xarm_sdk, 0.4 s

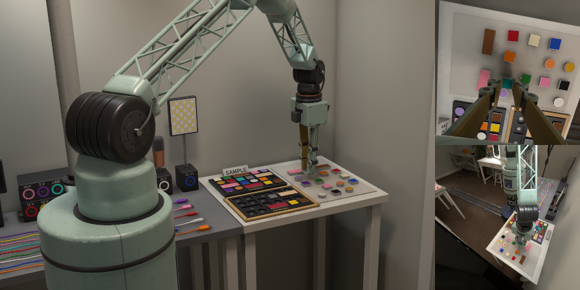R 808 515 57, 0 0 -100, 2 -100 0, 27. Base. Camera -182 -1168 795, 34 88 -32, 93 -37 -4
arm.set_servo_cartesian([807.9, 514.9, 57.3, -179.8, -0.1, 1.1])
arm.set_gripper_position(129)
base.move(0.0, 0.0, 0.0)

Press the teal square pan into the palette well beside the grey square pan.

arm.set_servo_cartesian([734.0, 483.3, 60.7, -180.0, 0.4, 0.6])
arm.set_gripper_position(87)
base.move(0.0, -0.1, 0.0)
